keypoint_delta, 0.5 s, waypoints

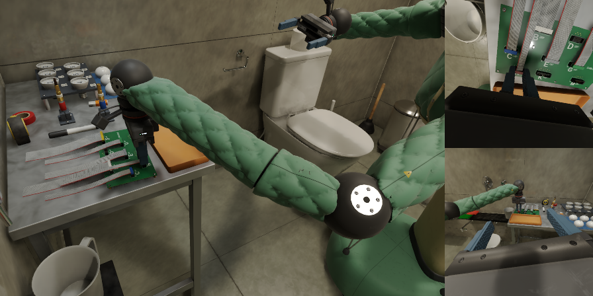R 233 239 912, -79 7 -61, -61 -23 76, 110. L -179 471 590, 0 100 0, -43 0 90, 16. Camera 508, 3 59 81, 100 -5 0

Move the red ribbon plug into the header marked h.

R500500500 L500510500507501484493500513
